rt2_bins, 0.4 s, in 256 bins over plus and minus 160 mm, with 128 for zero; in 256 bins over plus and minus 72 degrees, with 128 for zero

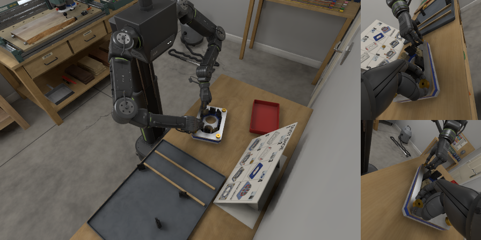R 427 -147 904, 1 -1 -100, -13 99 -1, 16, tips 15 25 104, 21 54 106, 4 53 104, -8 33 49, -18 34 44. L 362 35 905, -1 1 -100, -66 75 1, 16, tips 11 -25 104, 20 -54 105, 5 -53 105, -8 -34 48, -18 -34 44. Base. Camera 823 -736 1873, -41 48 -78, 80 59 -5

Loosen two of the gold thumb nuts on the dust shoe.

0 128 128 128 128 128 164 252 128 128 128 128 128 128 128 128 128 128 129 127 128 128 128 128 127 128 128 128 165 251 129 129 129 128 128 128 128 128 128 128 128 128 128 127 127 128 128 128
